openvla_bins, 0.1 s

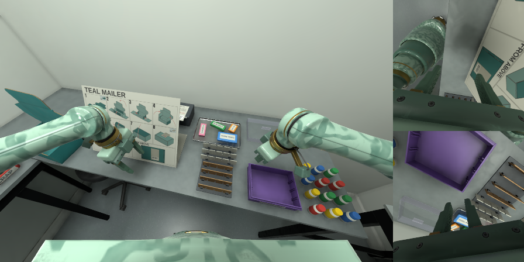R 237 92 486, 0 47 88, -87 44 -24, 26. L -229 110 504, 26 66 70, 22 -75 62, 71. Base. Head 0 50. Camera 564, 0 -64 -77

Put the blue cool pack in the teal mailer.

128 128 128 128 128 128 60 128 128 128 128 128 128 164 133 115 127 128 128
